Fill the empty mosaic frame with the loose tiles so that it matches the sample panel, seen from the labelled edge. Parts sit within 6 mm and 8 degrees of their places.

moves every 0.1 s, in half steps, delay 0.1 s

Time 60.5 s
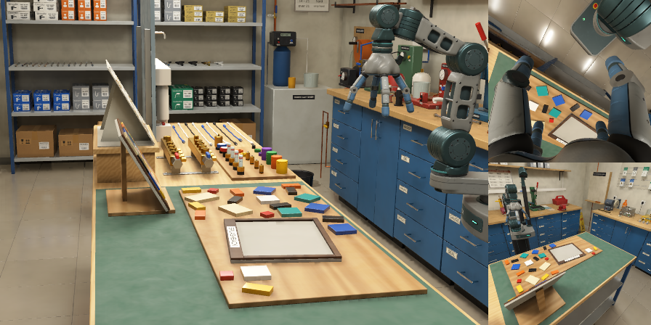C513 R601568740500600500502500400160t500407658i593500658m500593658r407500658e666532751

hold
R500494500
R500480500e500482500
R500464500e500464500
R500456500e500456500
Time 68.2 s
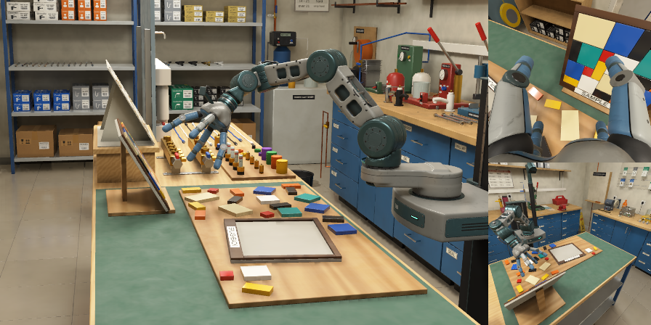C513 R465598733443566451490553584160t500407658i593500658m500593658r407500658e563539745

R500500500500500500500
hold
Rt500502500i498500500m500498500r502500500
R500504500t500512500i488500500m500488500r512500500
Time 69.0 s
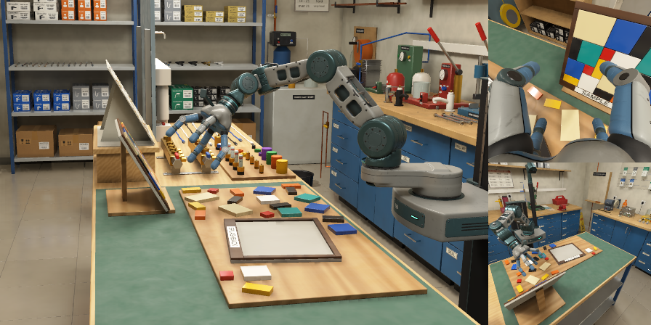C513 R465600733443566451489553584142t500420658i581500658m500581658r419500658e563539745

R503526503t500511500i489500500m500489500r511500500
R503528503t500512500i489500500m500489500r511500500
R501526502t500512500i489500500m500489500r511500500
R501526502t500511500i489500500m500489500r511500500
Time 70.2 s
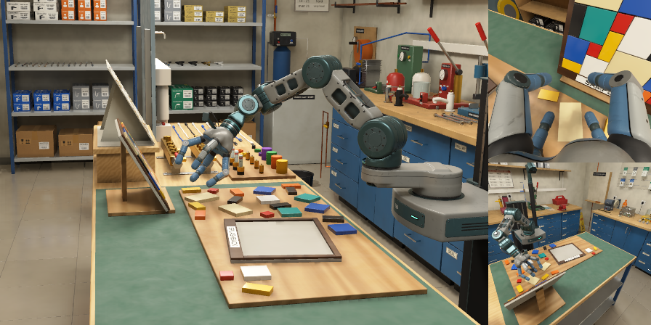C513 R467618734443566451489553584094t500444657i557500658m500557658r443500658e560543747

R503520503
R503516503
R503512503
R503508503
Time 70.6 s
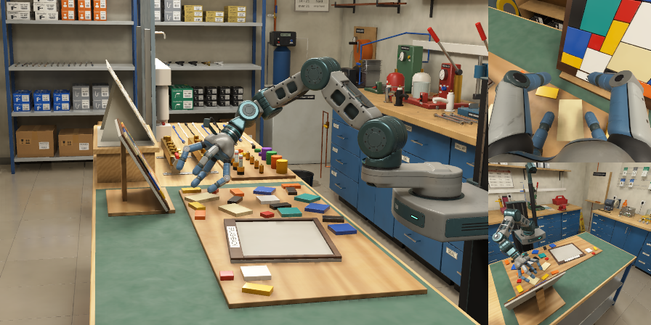C513 R468622735443566451489553584095t500443657i557500657m500557657r443500657e559544748

R501508502
R501506502
hold
hold
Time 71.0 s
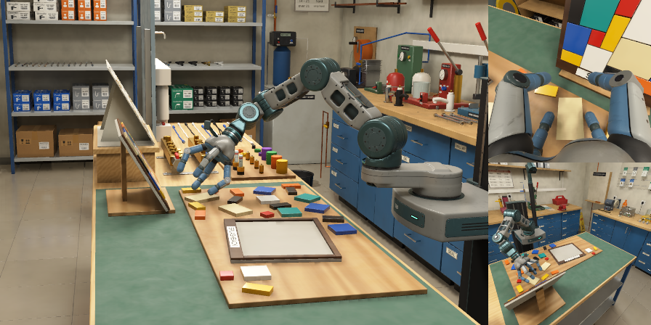C513 R468623736443566451489553584095t500443657i557500657m500557657r443500657e559545749

hold
R500512500
R499526502500502500500
R499530502
R500524500
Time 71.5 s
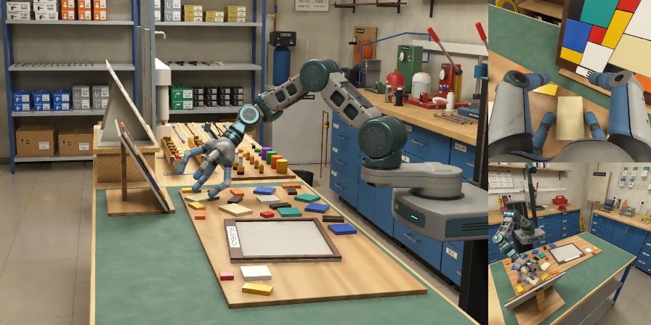C513 R468626736443566451490553584095t500443657i557500657m500557657r443500657e558546749

R500516500
R500512500t500505500i495500500m500495500r505500500
R500514500m500495500r505500500
R498514499t500505500i495500500m500495500r505500500
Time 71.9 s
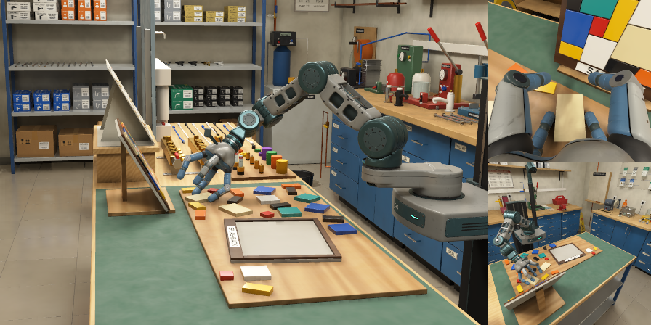C513 R468629736442566452490553584093t500444657i556500657m500555657r445500657e557548750

R499512498t500505500i495500500m500501500r499500500
R499512498t500501500i499500500m500500501r500500501
Rt500505499i492500499m500492499r508500499
Rt500511498i482500496m500481497r519500497
Rt500518496i472500493m500470493r529500493
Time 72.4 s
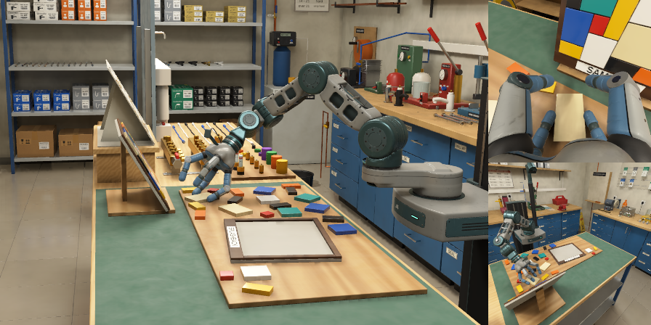C513 R468630736442566452490553584083t500450657i550500657m500552657r448500657e557548750

Rt500512497i481500495m500474494r525500494
R499506498t500492502i512500503m500497501r503500501
R499500498m500496501
R499488498r504500501
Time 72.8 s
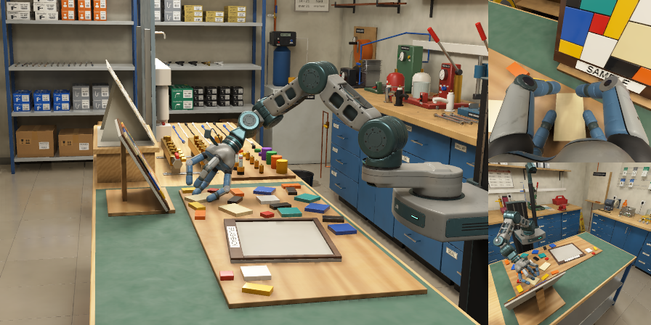C513 R468630736442566452490553584068t500463655i530500653m500551657r450500657e557548750

R501476496500498500500m500494500
R512464487500494500500m500493500r507500500
R527460474500490500500i501500500m500492499r508500499
R543466455500484500500m500491499r509500499
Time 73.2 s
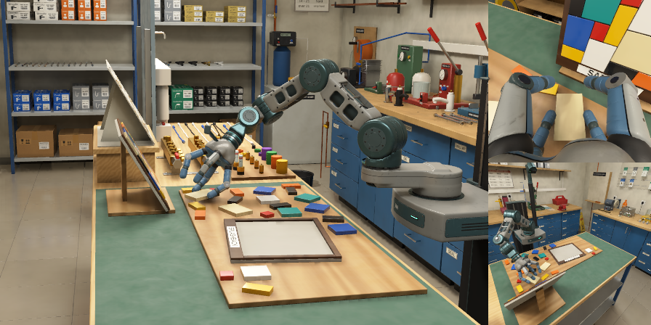C513 R469626735444566451489553584081t500452658i548500658m500552658r448500658e558545749

R554474442500478500500t500498500i502500500m500493499r507500499
R567484433500472500500m500492499r508500499
R575490426500470500500t500499500
R576494423498468499500m500491498r509500498
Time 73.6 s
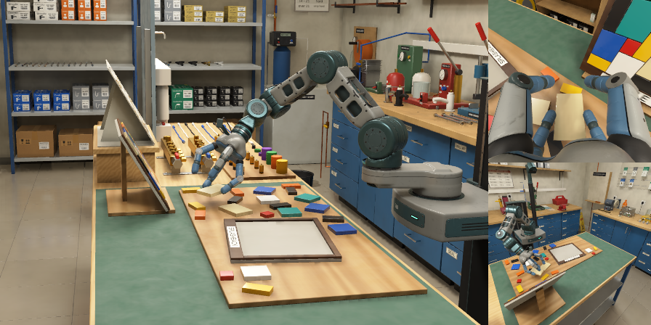C513 R480620723451566443476553582082t500451658i549500658m500552658r448500658e564539744

R576498423499468498500
R576500423501468498500
R578500421500468500500m500491498r510500498
R578500421500468500500m500490498
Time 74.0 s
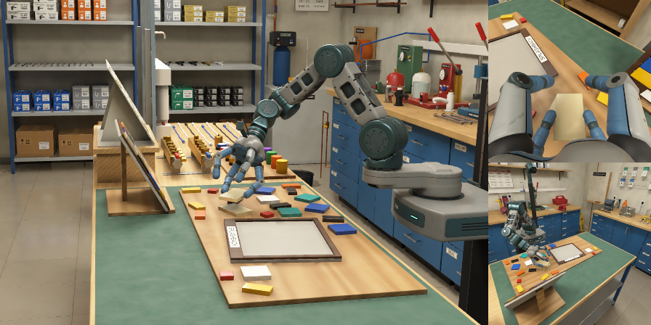C513 R497619706465566433458553574082t500450658i550500658m500551658r448500658e568534737

R575498425501468498500t500498500i502500500m500492498r509500498
R575498425501468498500
R578500423499470498500m500491498
R578502423499470498500
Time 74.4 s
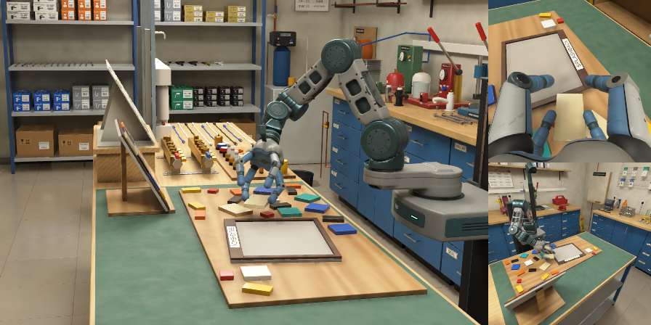C513 R514619689481566427442552563083t500449658i551500658m500552657r449500658e572530730

R575504426500470500500
R567506433500472500500
R558506443501476498500
R544508458501482498500
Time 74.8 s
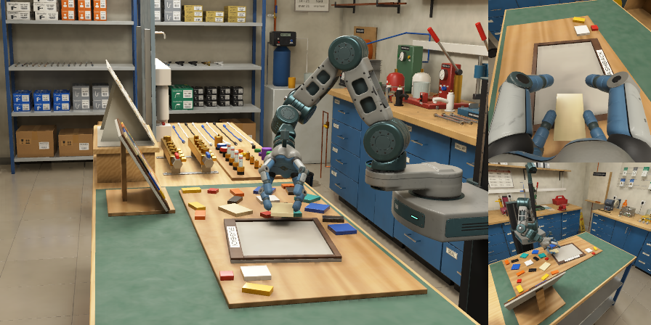C513 R531620673497566425430553549084t500449658i551500657m500552657r449500657e575528722

R530508471500486500500
R519508482500492500500
R511510490500496500500
R505508495
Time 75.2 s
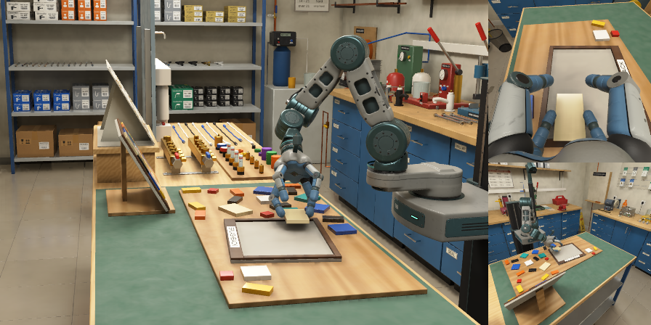C513 R538622666505566425426553541084t500449658i551500657m500552657r449500657e575527718

R501504498
Rm500490499
hold
hold
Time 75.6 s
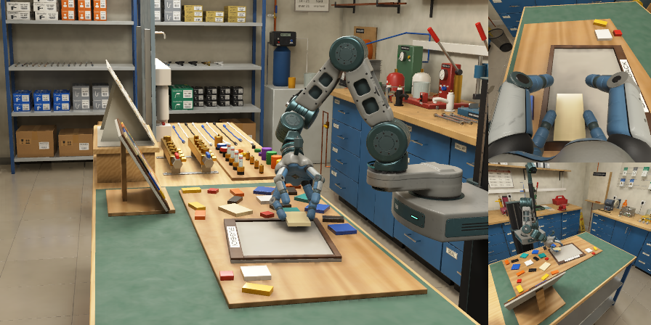C513 R539623665506566425425553541084t500449658i551500657m500552657r449500657e574528717

R501504502500498500500
R501508504
R499512502
R499516502
R500516500
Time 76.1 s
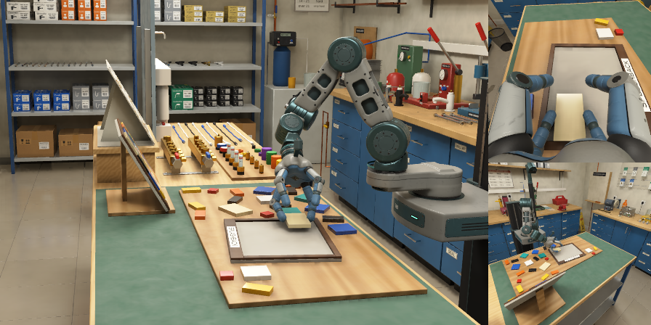C513 R539625665507566425425553540084t500449658i551500657m500551657r449500657e573529718

R499512502t500494500i506500500m500496499r503500499
Rt500491500i509500500m500501500r498500500
R500496500501500496500m500503500r497500500
R497490497502500484500m500504500r496500500
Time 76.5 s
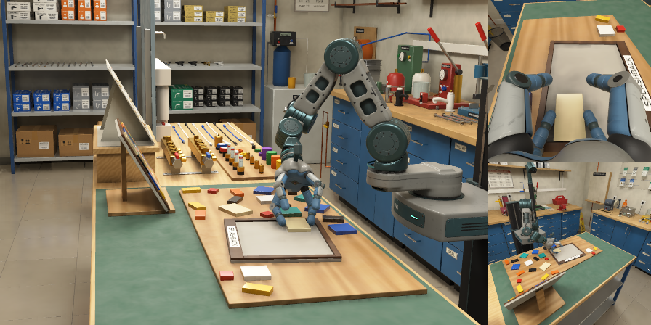C513 R539627665507566425425553540089t500444658i555500658m500552657r447500657e571530719

R497488495503500472500t500501500i501500500m500502500
R517492498504500478500t500501500i499500500m500503500r496500500
R536496503500500492500i499500500m500502500
R534498503m500502500
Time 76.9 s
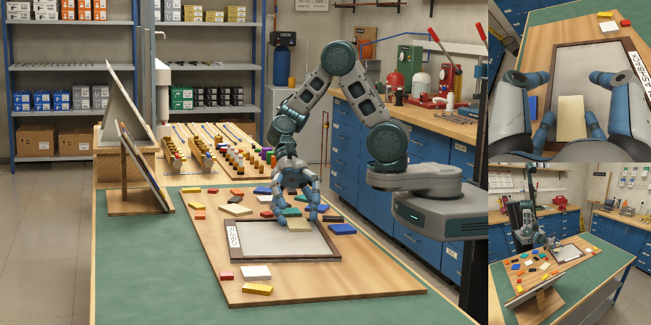C513 R540626665516566426433562541096t500441658i559500658m500556657r444500657e569531718

R516500502m500502500
R506502502
hold
hold
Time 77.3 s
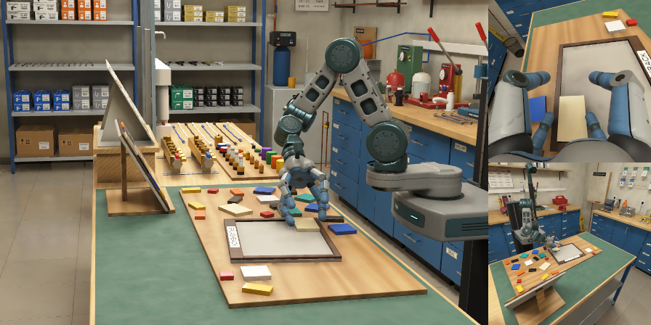C513 R544625665516565426433563541098t500441658i559500658m500559657r442500657e572529718

hold
hold
R492484498
R485470496
R482472481502502501500m500499500
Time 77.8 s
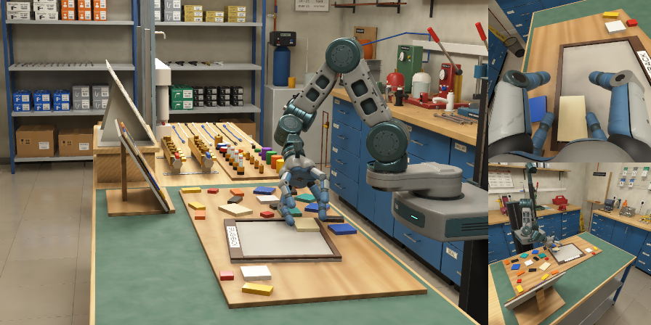C513 R544624665516565426433563540099t500441658i559500658m500559657r442500657e572529718

R483480462502504501500t500501500i499500500r501500500
R481488439501506502500t500504500i494500500m500494500r506500500
R476492424503508505500t500501500i499500500m500499500r501500500
R475494407503510505500t500504500i494500500m500493500r507500500
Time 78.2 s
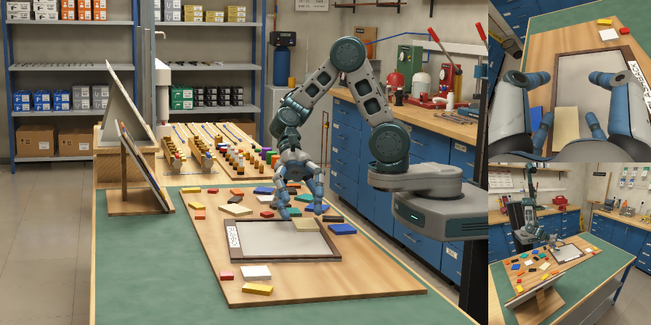C513 R540619658514566427434562543097t500442658i558500658m500558658r443500657e574528713

R469496397503512505500t500499500i501500500m500501500r498500500
R468498393503512505500m500501500
R468500393505512505500
R468500393505514505500
